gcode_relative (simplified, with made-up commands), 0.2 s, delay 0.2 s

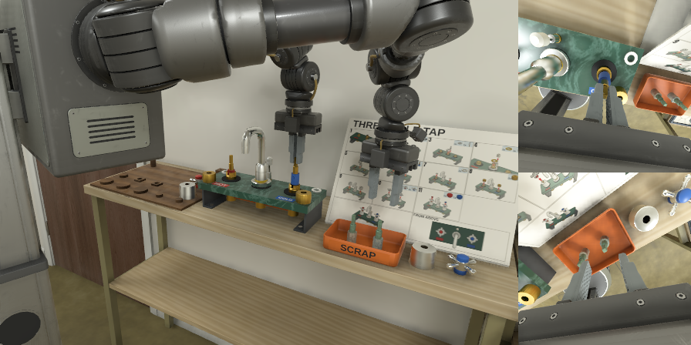R 562 -345 130, 0 0 -100, 0 -100 0, 43. L 533 -103 168, 0 0 -100, 34 -94 0, 7. Base. Camera -148 -742 434, 62 72 -31, 76 -65 1

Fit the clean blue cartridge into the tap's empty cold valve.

T2 G91 G1 X0.5 Y1.0 Z-8.6 A0.0 B0.0 C0.0 S0.0
